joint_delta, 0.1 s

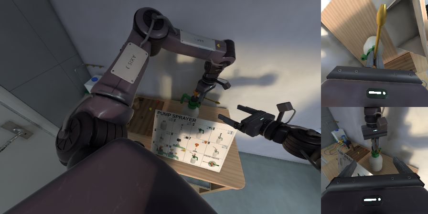R joints 104 40 -118 106 0 11 -89, 537 74 346, 25 89 -37, 96 -27 0, 110. L joints 119 27 -133 75 -68 32 -139, 589 238 272, 0 0 -100, -100 7 0, 6. Torso joints 844. Base. Head 48 48. Camera 110 59 713, 44 50 -75, 75 -67 0

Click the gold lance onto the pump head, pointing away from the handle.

R501500500501499500501500 L488505511499496488497499 T499 B500500500 E499500
